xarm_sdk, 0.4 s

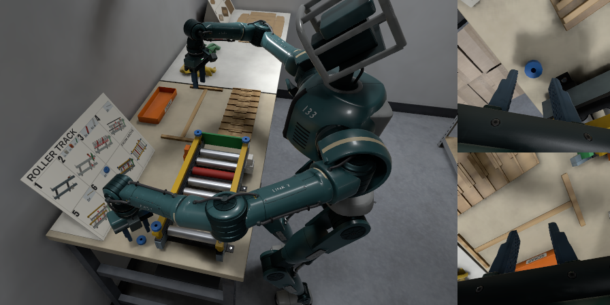R 452 -344 230, 0 0 -100, 47 88 0, 42. L 611 225 58, -1 0 -100, -84 -54 1, 45. Base. Camera 338 681 843, 0 -71 -70, -100 0 0
right.set_servo_cartesian([452.5, -344.0, 230.0, -179.9, -0.2, 152.2])
right.set_gripper_position(324)
left.set_servo_cartesian([610.7, 225.5, 58.2, 179.7, 0.4, -57.2])
left.set_gripper_position(348)
base.move(0.0, 0.0, 0.0)

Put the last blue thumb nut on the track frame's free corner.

right.set_servo_cartesian([452.2, -343.7, 229.8, -179.8, -0.2, 152.2])
left.set_servo_cartesian([610.7, 225.7, 33.2, 180.1, 0.0, -53.5])
base.move(-0.2, -0.1, 0.0)
